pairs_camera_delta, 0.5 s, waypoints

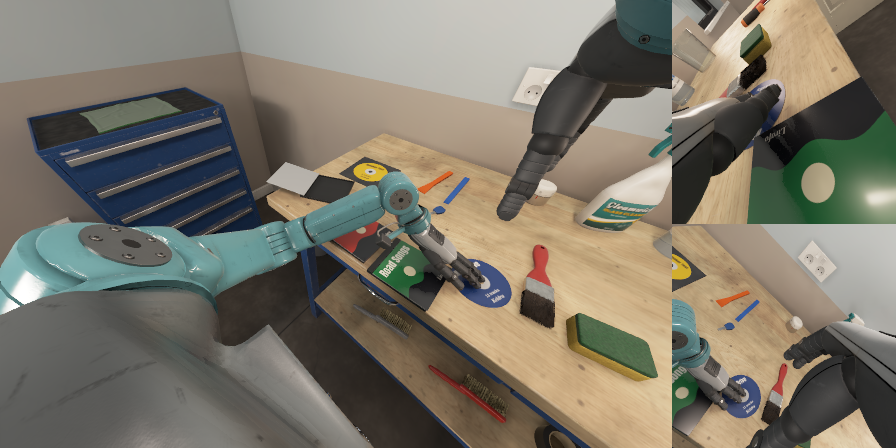R 190 -45 223, 0 71 71, 68 -52 52, 96, tips 15 -12 123, 21 106 124, 4 106 125. L 213 115 524, 3 71 70, -93 -25 29, 30, tips 55 -104 75, 27 -143 97, 4 -154 101. Camera 436, 0 -71 -71

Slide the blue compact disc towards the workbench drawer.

R: position x=+0 y=+0 z=+0 | L: position x=-45 y=+51 z=-43 rotation rx=+0.2 ry=+5.2 rz=+7.5 grip=-15 thumb thumb_x=+0 thumb_y=+0 thumb_z=+1 index index_x=+0 index_y=+0 index_z=+0 middle middle_x=+3 middle_y=+8 middle_z=+8
